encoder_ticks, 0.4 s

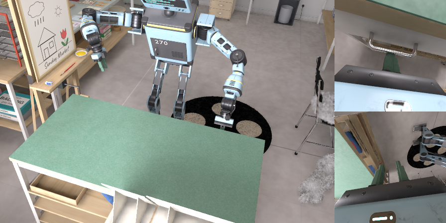R joints 139 67 -111 106 -71 76 -54, 480 -333 941, 1 27 -96, -100 3 0, 32. L joints 106 55 -117 64 92 -23 13, 640 497 707, 53 -2 -85, -4 -100 0, 0. Torso joints 386. Base. Camera 2092 519 2019, -76 -19 -63, -27 96 4
3626,2815,787,3252,1244,2918,1436,32,3259,2668,722,2780,3092,1791,2197,0,386,0,0,2048

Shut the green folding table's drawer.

3625,2815,786,3250,1245,2918,1435,32,3249,2648,744,2747,3121,1787,2161,0,386,0,0,2048
